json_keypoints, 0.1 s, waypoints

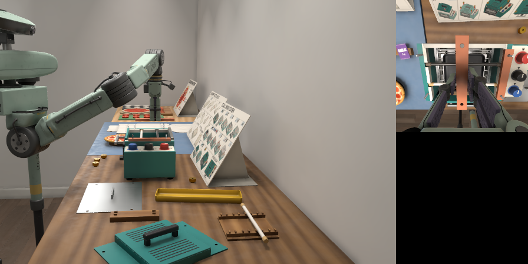R 484 443 212, 0 1 -100, 47 -88 -1, 23. Base. Camera 1209 -1003 473, -34 92 -20, 94 35 2
{"arm": {"points": [484.0, 441.7, 332.4, 474.4, 461.8, 212.5, 494.6, 423.6, 212.2]}, "base": [0.0, 0.0, 0.000]}

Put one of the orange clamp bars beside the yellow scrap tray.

{"arm": {"points": [526.0, 396.0, 332.2, 518.2, 410.7, 212.2, 533.9, 381.0, 212.2]}, "base": [0.1, 0.2, 0.000]}
